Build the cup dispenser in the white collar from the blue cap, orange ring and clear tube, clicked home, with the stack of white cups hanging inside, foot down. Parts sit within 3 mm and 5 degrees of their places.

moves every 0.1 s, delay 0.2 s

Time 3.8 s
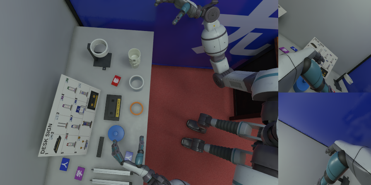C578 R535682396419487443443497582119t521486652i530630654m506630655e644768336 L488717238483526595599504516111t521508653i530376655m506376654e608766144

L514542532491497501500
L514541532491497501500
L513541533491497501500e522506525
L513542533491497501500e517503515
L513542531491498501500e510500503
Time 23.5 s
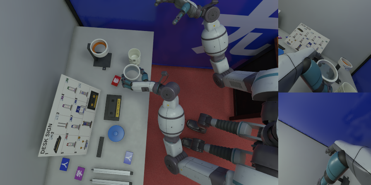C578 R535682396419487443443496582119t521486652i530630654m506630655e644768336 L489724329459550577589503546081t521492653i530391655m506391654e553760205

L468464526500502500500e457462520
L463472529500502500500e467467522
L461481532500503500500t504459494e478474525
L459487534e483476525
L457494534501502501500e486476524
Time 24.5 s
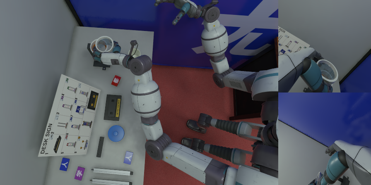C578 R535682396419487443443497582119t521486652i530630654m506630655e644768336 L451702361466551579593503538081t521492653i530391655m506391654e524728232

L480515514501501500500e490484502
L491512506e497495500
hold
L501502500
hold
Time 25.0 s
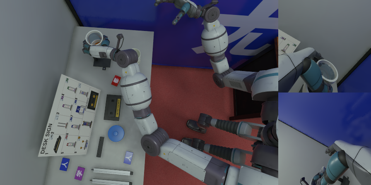C578 R535682396419487443443497582119t521486652i530630654m506630655e644768336 L440707370468550580593503535081t521492653i530391655m506391654e520721235

hold
hold
L500503500500500499500
L500505501500500498500
L500506501
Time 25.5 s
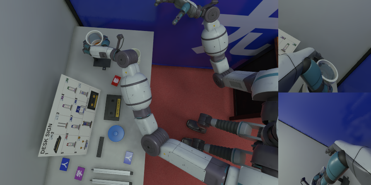C578 R535682396419487443443497582119t521486652i530630654m506630655e644768336 L440708370468550580593503536081t521492653i530391655m506391654e521721235

L500505501
L500505500
L500505500
L500507500
L500508500
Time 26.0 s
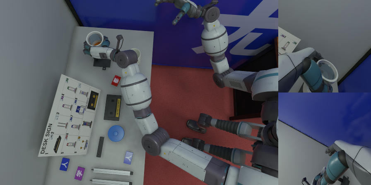C578 R535682396419487443443497582119t521486652i530630654m506630655e644768336 L440711370469551580593501536081t521492653i530391655m506391654e521722235

L500507500
hold
hold
hold
L500505500
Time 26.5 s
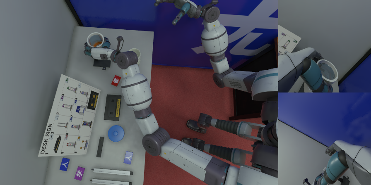C578 R535682396419487443443496582119t521486652i530630654m506630655e644768336 L440713370469551580593501536081t522492653i530391655m506391654e522724235

L500511500
L500516500e501504498
L500515500
L499515499
L499518500
L498519501
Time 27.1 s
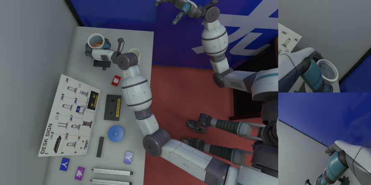C578 R535681396419487443443496582119t521486652i530630654m506630655e644768336 L440717370468550581594502535081t524492654i531391655m507391654e523725234

L498517501499499498500
L498511501
L498505501
L498500501t498460494i497526498m499513499
L498496501
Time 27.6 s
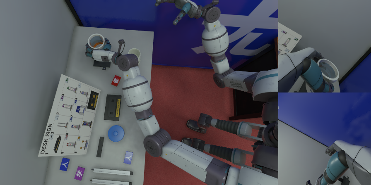C578 R535682396419487443443496582119t521486652i530630654m506630655e644768335 L440717370468550581594503535081t527492654i532391655m507391654e523726234

L499496501e497495501
hold
L499497500
Lt503461494i500525498
hold
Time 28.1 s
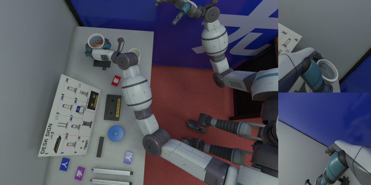C578 R535682396419487443443496582119t521486652i530630654m506630655e644768336 L440717370469551580593501536081t522492653i529391655m506391654e522724234

L499499500t502480499i500512500m500507499
L499500500t500499500i500499500m500500501
L499500499t500499500m500499500
L500500498t500499500i500499500m500499500
L503496493t500499500i500499500m500499499
L506490484t500499500i500499500m500498500
L513483472500501500500t500504500i500495500m500495500
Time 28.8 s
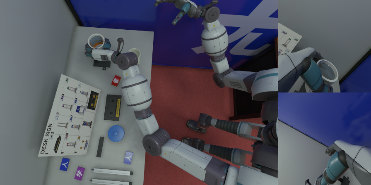C578 R535682396419487443443497582119t521486652i530630654m506630655e644768336 L440716370469551580593501536086t522495653i529389655m506389654e522725234

L520478463500502501500t500509500i500492500m500492500e494511465
L529478460500504501500t500511500i501489500m500490500e495512460
L537482463499506502500t499509500i501491500m500490500e498513458
L545490472499510503500t499499500i500501500m500499500e502515460
L551500482499513504500i500505500m500504500e504516463
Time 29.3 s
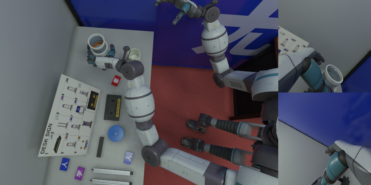C578 R535682396419487443443496582119t521486652i530630654m506630655e644768336 L450707354470550581594502533107t522506653i530377655m505379654e521729221

L554509489499515504500t500495500i500505500e507517465
L554516493499515505500i500502500e509516466
L552522494499515505500e510515466
L549526494499515505500e511514466
L542526495500514503500e510512470
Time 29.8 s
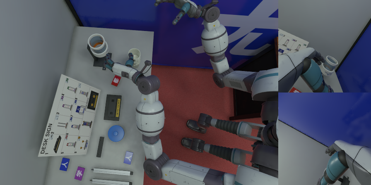C578 R535682396419487443443496582119t521486652i530630654m506630655e644768336 L478710346485550585599512510100t521502653i530381655m506381654e525739200

L533522497500512503500e508508476
L521515498500508502500e504505484
L509508499
hold
hold
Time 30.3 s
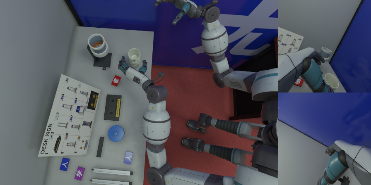C578 R535682396419487443443497582119t521486652i530630654m506630655e644768336 L493719344496550587598517494100t521502653i530381655m505381654e528743190

hold
L501506511
L501512522
L501517531e505503526
L499517533500500500500t500498500i500501500m500502500
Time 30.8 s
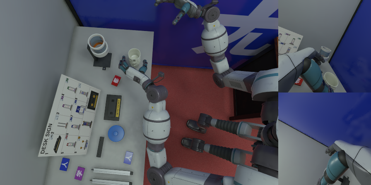C578 R535682396419487443443496582119t521486652i530630654m506630655e644768336 L493722348497550587598517494100t521502653i530381655m505381654e529744194

L499515529t500494500i500505500m500506500
L501513522500500499500t500491500i500508500m500509500
L501507511t500490500i500510500m500510500
L500503504500500500500t500490500i500510500m500510500
Lt500489500i500510500m500510500
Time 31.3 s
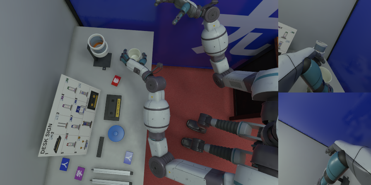C578 R535682396419487443443497582119t521486652i530630654m506630655e644768336 L493728361498550586599516493082t522493653i530390655m506390654e532745204

Lt500490500i500510500m500511500
Lt499500500i500501500m501500500
Lt500496500i500500499m500501500
Lt500491499i500502499m500502499
Lt501490499i500504500
Lt500489499i500506500m500508499
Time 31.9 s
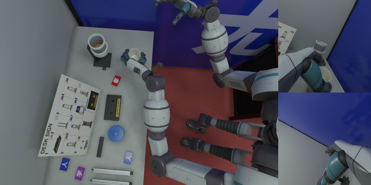C578 R535682396419487443443497582119t521486652i530630654m506630655e644768336 L493729361498550586598516493067t522486653i530400654m506397655e532745204

Li500506500m500510499
Lt500490500m501511499
Li500503500m501511499
Lt500489499
L500493500
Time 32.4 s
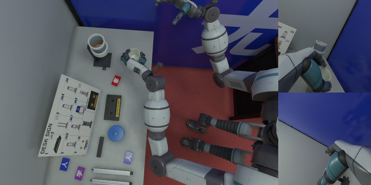C578 R535682396419487443443496582119t521486652i530630654m506630655e644768336 L493729361498550586598516493061t522483653i530407654m505396655e532745204

L499482500e490491503
L495467501e483483506
L490455501e478477509
L486446502500501500500e476472512
L483445503e475469512
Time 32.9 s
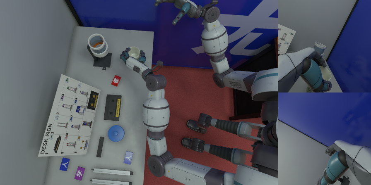C578 R535682396419487443443496582119t521486652i530630654m506630655e644768336 L492720361497550587598516494059t522483653i530409654m506396655e526740207

L481445503500501500500e475467512
L480446503500501500500e476466512
L478446503500501500500e477465512
L477446504500501500500e478464513
L476448504500501500500e480463512
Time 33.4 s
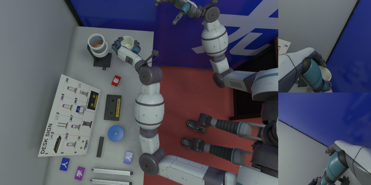C578 R535682396419487443443497582119t521486652i530630654m506630655e644768335 L483692363499550587598516492059t522483653i530409654m506396655e514723213

L475448504500502501500e481463512
L472449505e483462512
L469452505500501500500e484462512
L464456506500501500500e487462512
L456466507e489465510
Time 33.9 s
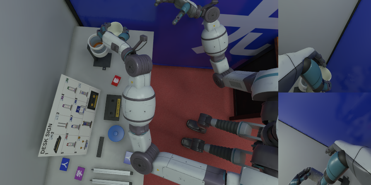C578 R535682396419487443443497582119t521486652i530630654m506630655e644768336 L469666366501550587598516489059t522483653i530409654m506396655e505704219

L450480508500501501500
L448497508
L454510507501500500500
L467517505501500500500t498489499
L482516503e501502500
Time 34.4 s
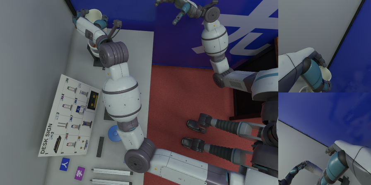C578 R535682396419487443443497582119t521486652i530630654m506630655e644768336 L447655370503551586598516487059t522483653i530409654m506396655e501691224

L493510501
hold
hold
L500500500
L500502500
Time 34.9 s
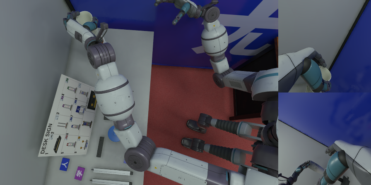C578 R535682396419487443443496582119t521486652i530630654m506630655e644768336 L440660371504550586598516486059t521483653i530409654m506396655e502691224

L501511501
L501521501501500501500
L501529501
L500534500
L500540500e506522493
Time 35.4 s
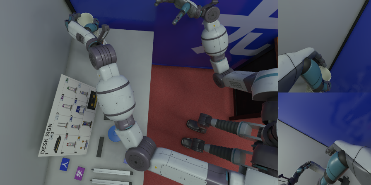C578 R535682396419487443443497582119t521486652i530630654m506630655e644768336 L440665371503550587598517487059t521483653i530409654m506396655e503697224

L500547500e507523492
L500549500e509525493
L500548501e511525496
L500546500e511523496
L501541501e510520497
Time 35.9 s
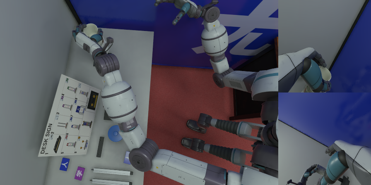C578 R535682396419487443443496582119t521486652i530630654m506630655e644768336 L440687371503549587598518487059t521483653i530409654m506396655e507708221

L501530500
L500522500t500492500m500508499
L499510500t500497500m500503500
L500506500t500500499m500499500
Lt499500500i500499500
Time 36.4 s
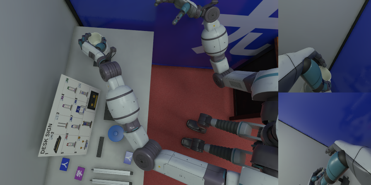C578 R535682396419487443443497582119t521486652i530630654m506630655e644768336 L440704371503549587598518487060t521483654i530409654m505396655e511715220

Lt499501500i500498500
Lt499502500m501500500
Lt498505500i500496500m500498500
Lt498509500i500491501m500494500
L500500500t499510500i500485500m500491499
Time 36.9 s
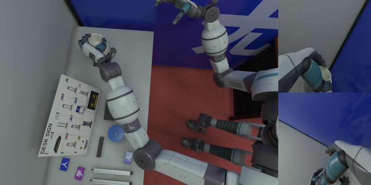C578 R535682396419487443443497582119t521486652i530630654m506630655e644768336 L440705371503550587598517487065t522485653i530406654m506393655e511716220

Lt499513499i500485500m500490499
Lt500510500i500488500
Lt500504500m500497500
L500499498
L501495490t500502500i500496500m500497500
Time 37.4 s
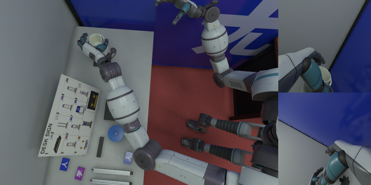C578 R535682396419487443443497582119t521486652i530630654m506630655e644768336 L440705371503549587598517487095t521500653i530387655m505382654e511716220

L502492479500498500500t501506500i500493500m500494500
L505495464500495500500t501509500i500490500m500491500e502514470
L510501454500493499500t500510499i500490499m500491500
L513508448501492499500t500508499i500492499
L514513448501491498500
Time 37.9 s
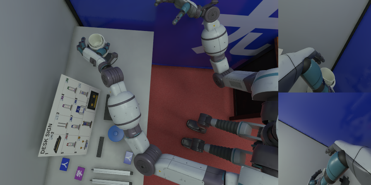C578 R535682396419487443443496582119t521486652i530630654m506630655e644768336 L442703358498550587598517493115t521509653i530375655m505372655e512721209

L514517449500490498500e520531462
L515517450500490498500e520528464
L516519450501490499500e523528464
L516520451501489498500e526527466
L515520451500489498500e527525468
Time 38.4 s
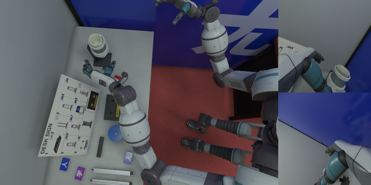C578 R535682396419487443443497582119t521486652i530630654m506630655e644768336 L449710332484549586598515510119t521514652i530370653m505370655e523737190

L515521451500489498500e528524469
L516523452500489498500e530523469
L516522452501489498500e531521469
L515522452500488499500e532519470
L515524452500488498500e533518471
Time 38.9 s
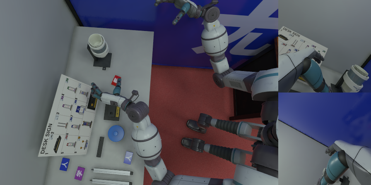C578 R535682396419487443443496582119t521486652i530630654m506630655e644768336 L457720307469548582595512529119t521514652i530370653m505370655e537749174

L515523453500488498500e533516472
L516524453500488498500e534515472
L516524453500488498500e535513472
L515524453501488498500e536511472
L515524453501488498500e536509473
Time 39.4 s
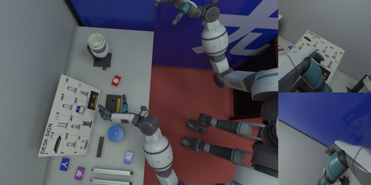C578 R535682396419487443443497582119t521486652i530630654m506630655e644768336 L464732282454549574587509548119t521514652i530370653m505370655e554757159

L515525453500488498500e537508473
L515525453500488498500e537506474
L515525454500488499500e537505475
L515525453500488499500e537503475
L516525454500488498500e537501476
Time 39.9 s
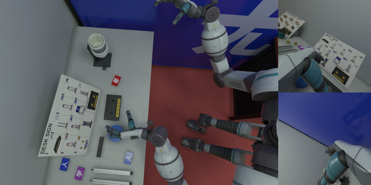C578 R535682396419487443443496582119t521486652i530630654m506630655e644768336 L471743257441550564576506565119t521514652i530370653m505370655e573760145

L515524455500489498500e536499478
L514523457500489498500e534498480
L511520465500491499500e527498484
L508515475500493499500
L504509486
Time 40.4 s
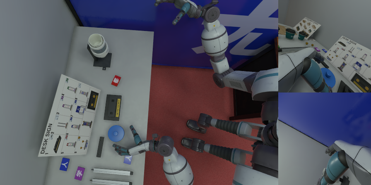C578 R535682396419487443443496582119t521486652i530630654m506630655e644768336 L478754235432551553563504577119t521514652i530370653m505370655e590759134

hold
hold
hold
hold
hold
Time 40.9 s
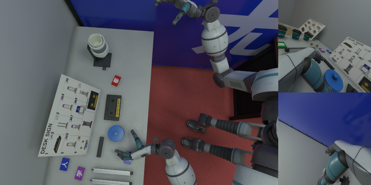C578 R535682396419487443443496582119t521486652i530630654m506630655e644768336 L479757232431551551561504579119t521514652i530370653m505370655e593759132

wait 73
L493505505
L486510511
L480515516e488508518
L478517517e486507519
L477518517e485507520
L479517516t500494501i500505501m500502500e487507521
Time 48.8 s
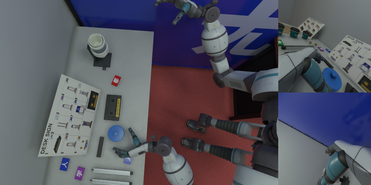C578 R535682396419487443443497582119t521486652i530630654m506630655e644768336 L473761236431551551561504579119t521514652i530370653m505370655e588762139

L483514513500499499500t500490501i500508501m500505500e489505517
L487509510t500488501i500510501m500508500
L493505506t500489500i500510500m500510500
Lt500490500i500510500m500511500
Lt499500500i500499500m500512500
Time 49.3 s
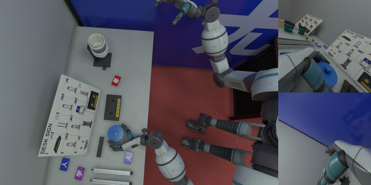C578 R535682396419487443443496582119t521486652i530630654m506630655e644768336 L464768243431552550560503580103t522502653i530381655m506376654e583764147

Lt500497500i500501500m500506500
Lt501481501i500511501m499501500
Lt501464499i500521501m499505500
Lt502454496i499528500m499511500
hold
Li499529500m499513500
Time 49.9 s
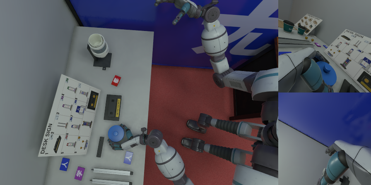C578 R535682396419487443443496582119t521486652i530630654m506630655e644768336 L464768243431552550560503580093t522497653i530383654m506383654e583764147

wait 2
L500489499
L500475499e492497498
L499457500501501500500e485495498
L500448500500502500500e480493498
L500442499500503500500e477493500
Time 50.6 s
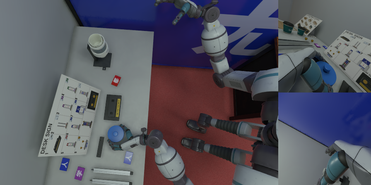C578 R535682396419487443443496582119t521486652i530630654m506630655e644768336 L464762243431552550560503580093t521497653i530383654m506383654e580763147

L500441499e474492501
L500441499500503500500e472491504
L500441500500503500500e469490506
L499442503500503500500e466489510
L498442507500503500500e463488516
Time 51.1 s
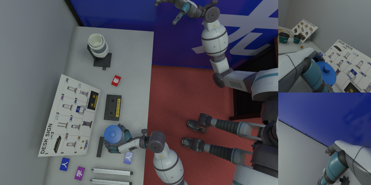C578 R535682396419487443443496582119t521486652i530630654m506630655e644768336 L464733243433552554564503577093t521497653i529383654m506383654e567759148

L496446517500504500500e460488526
L495451527500504500500e458489535
L492458538499504500500e458489544
L491465545499504500500e461488549
L490473550500505500500e467489550
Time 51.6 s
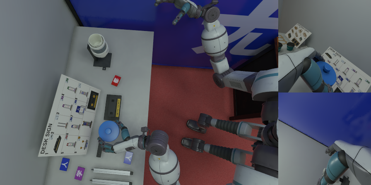C578 R535682396419487443443496582119t521486652i530630654m506630655e644768335 L463705251436551558568502573093t521497653i529383654m506383654e547753163

L490479553501504500500e473489549
L490484555500504501500e478489548
L490487556500504501500e481488546
L489492556500504500500e485489545
L489494557501503500500e488488544
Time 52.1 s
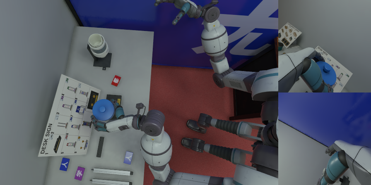C578 R535682396419487443443496582119t521486652i530630654m506630655e644768336 L457693278440552561573503568093t521497653i529383654m506383654e533747188

L490497558501503500500e483482534
L490498557501503500500e479476527
L489499556500503500500e483478530
L488500556500504501500e491484536
L489501557501504500500e496487539
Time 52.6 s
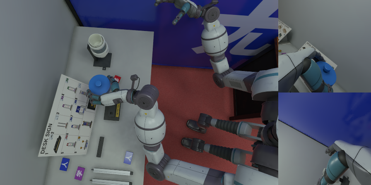C578 R535682396419487443443497582119t521486652i530630654m506630655e644768336 L452691307444552565577503564093t521497653i529383654m506383654e524737206

L489501557501503500500e498485539
L489501557501503500500e499483540
L489503557500503501500e500483539
L489504557500503501500e499480537
L490505557501504500500e489469528
